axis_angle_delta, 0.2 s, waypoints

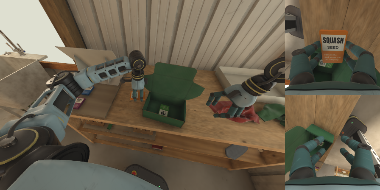R 464 -181 1044, -2 25 -97, -84 -53 -12, 40, tips 18 -28 131, 19 28 131, -19 28 131, -19 -28 131. L 469 194 971, 0 0 -100, 93 37 0, 53, tips 19 36 130, 19 -33 131, -19 -34 131, -19 35 131. Base. Head 22 48. Camera 127 30 1395, 62 25 -74, 38 -93 0

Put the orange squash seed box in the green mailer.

right position: 0.0 0.0 0.0; gripper: 4.0; thumb: 0.0 0.0 0.0; index: 0.0 0.0 0.0; middle: 0.0 0.0 0.0; ring: 0.0 0.0 0.0
left position: 0.4 -7.7 -0.1; rotation: -0.06 -0.02 -1.00 7.5; gripper: 3.8; thumb: 0.0 -0.8 -0.1; index: 0.0 1.2 -0.2; middle: 0.0 1.2 -0.2; ring: 0.0 -1.4 -0.2
base: 0.0 0.0 0.0
head: -0.1 0.0
